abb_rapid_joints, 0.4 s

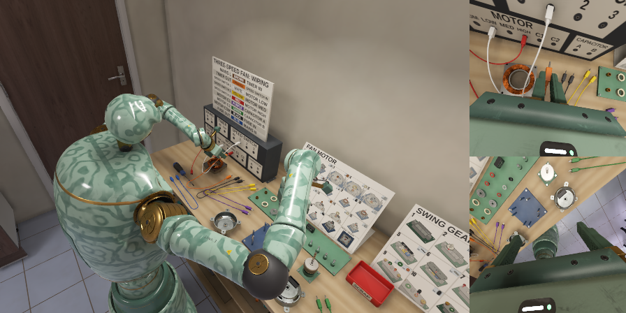R joints 151 73 -123 109 -117 129 -164, 401 -402 310, 0 1 -100, -47 -88 -1, 110. L joints 103 40 -110 115 67 -80 114, 562 159 133, 64 0 -77, 1 -100 1, 11. Torso joints 307. Base. Camera -72 -697 932, 51 61 -60, 79 -62 4
T_ROB_R: MoveAbsJ [150.9,73.4,-122.6,108.9,-116.9,128.7,-164.3], vmax, fine, tool0;
T_ROB_R: g_MoveTo 110.0;
T_ROB_L: MoveAbsJ [102.9,39.5,-109.6,115.0,66.8,-80.3,113.5], vmax, fine, tool0;
T_ROB_L: g_MoveTo 10.8;
Set_torso [306.9];
Set_base [0.0,0.0,0.0];

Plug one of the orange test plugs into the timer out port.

T_ROB_R: MoveAbsJ [150.9,73.5,-122.6,108.9,-116.9,128.7,-164.3], vmax, fine, tool0;
T_ROB_L: MoveAbsJ [108.3,52.5,-108.8,115.9,71.6,-73.6,97.1], vmax, fine, tool0;
T_ROB_L: g_MoveTo 0.3;
